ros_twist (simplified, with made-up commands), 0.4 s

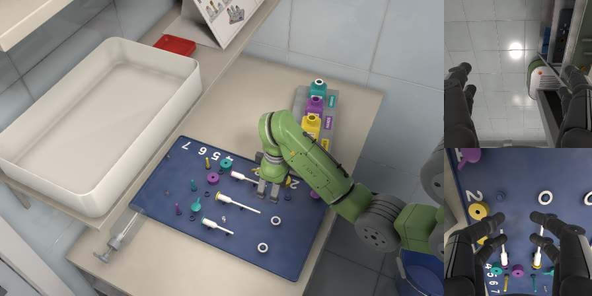R 445 -266 921, 2 -1 -100, -9 100 -1, 34, tips 18 -25 146, 18 25 147, -18 26 146, -18 -25 146. L 468 360 956, 0 0 -100, 0 -100 0, 126, tips 18 74 147, 18 -74 147, -18 -74 147, -18 74 147. Base. Camera 189 321 1873, 37 -52 -77, -86 -51 -7

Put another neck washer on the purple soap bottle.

right_twist: {linear: {x: -0.040, y: 0.114, z: -0.055}, angular: {x: 0.00, y: 0.03, z: -0.03}}
right_gripper: {position: 0.034}
right_thumb: {thumb_x: 0.000, thumb_y: 0.000, thumb_z: 0.000}
right_index: {index_x: 0.000, index_y: 0.000, index_z: 0.000}
right_middle: {middle_x: 0.000, middle_y: 0.000, middle_z: 0.000}
right_ring: {ring_x: 0.000, ring_y: 0.000, ring_z: 0.000}
left_twist: {linear: {x: 0.000, y: 0.001, z: 0.000}, angular: {x: 0.00, y: 0.00, z: 0.00}}
left_gripper: {position: 0.126}
left_thumb: {thumb_x: 0.000, thumb_y: 0.000, thumb_z: 0.000}
left_index: {index_x: 0.000, index_y: 0.000, index_z: 0.000}
left_middle: {middle_x: 0.000, middle_y: 0.000, middle_z: 0.000}
left_ring: {ring_x: 0.000, ring_y: 0.000, ring_z: 0.000}
cmd_vel: {linear: {x: 0.000, y: 0.000}, angular: {z: 0.000}}
